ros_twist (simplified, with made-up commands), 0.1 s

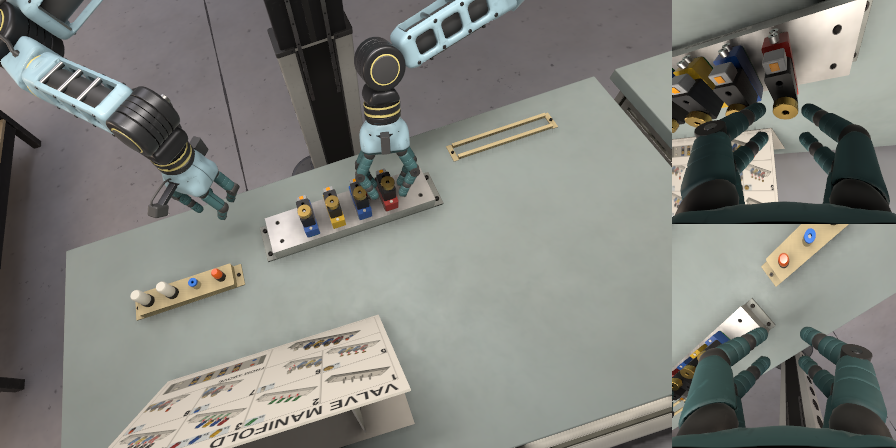R 413 -301 170, 0 0 -100, -61 -79 0, 33, tips 18 -24 131, 19 25 131, -19 25 131, -19 -24 131. L 470 10 122, 42 -12 -90, 26 97 0, 36, tips 18 26 131, 19 -27 132, -19 -26 131, -19 26 131. Base. Camera 834 -110 763, -45 1 -89, 29 95 -14

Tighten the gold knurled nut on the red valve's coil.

right_twist: {linear: {x: 0.000, y: 0.000, z: 0.000}, angular: {x: 0.00, y: 0.00, z: 0.00}}
right_gripper: {position: 0.033}
right_thumb: {thumb_x: 0.000, thumb_y: 0.000, thumb_z: 0.000}
right_index: {index_x: 0.000, index_y: 0.000, index_z: 0.000}
right_middle: {middle_x: 0.000, middle_y: 0.000, middle_z: 0.000}
right_ring: {ring_x: 0.000, ring_y: 0.000, ring_z: 0.000}
left_twist: {linear: {x: 0.000, y: 0.000, z: 0.000}, angular: {x: 0.00, y: 0.00, z: 0.00}}
left_gripper: {position: 0.037}
left_thumb: {thumb_x: 0.000, thumb_y: 0.000, thumb_z: 0.000}
left_index: {index_x: 0.000, index_y: 0.000, index_z: 0.000}
left_middle: {middle_x: 0.000, middle_y: 0.000, middle_z: 0.000}
left_ring: {ring_x: 0.000, ring_y: 0.000, ring_z: 0.000}
cmd_vel: {linear: {x: 0.000, y: 0.000}, angular: {z: 0.00}}
